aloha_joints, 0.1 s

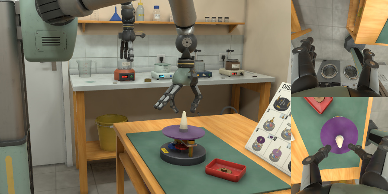R joints 105 34 -119 106 -73 6 -21, 496 -215 1038, -3 -10 -99, -100 0 3, 44, tips 0 -31 145, 23 103 129, 0 30 146, -23 101 131. L joints -20 129 8 116 -58 25 -137, 440 429 1165, 0 0 -100, 0 -100 0, 126, tips 0 76 145, 23 -74 147, 0 -74 147, -23 -74 147. Torso joints 876. Base. Camera 59 -1200 1320, 28 94 -22, 96 -28 1
[-0.356, 2.255, 0.147, 2.022, -1.019, 0.444, -2.385, 1.00, 0.000, 0.076, 0.145, 0.023, -0.074, 0.147, 0.000, -0.074, 0.147, -0.023, -0.074, 0.147, 1.832, 0.602, -2.080, 1.856, -1.272, 0.102, -0.359, 0.35, 0.000, -0.031, 0.145, 0.023, 0.103, 0.129, 0.000, 0.030, 0.146, -0.023, 0.101, 0.131, 0.876, 0.000, 0.000, 0.000]

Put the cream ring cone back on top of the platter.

[-0.358, 2.254, 0.148, 2.023, -1.017, 0.441, -2.383, 1.00, 0.000, 0.076, 0.145, 0.023, -0.074, 0.147, 0.000, -0.074, 0.147, -0.023, -0.074, 0.147, 1.919, 0.615, -2.107, 1.888, -1.278, 0.164, -0.348, 0.51, 0.000, -0.043, 0.145, 0.023, 0.102, 0.129, 0.000, 0.041, 0.146, -0.023, 0.103, 0.129, 0.877, 0.000, 0.000, 0.000]
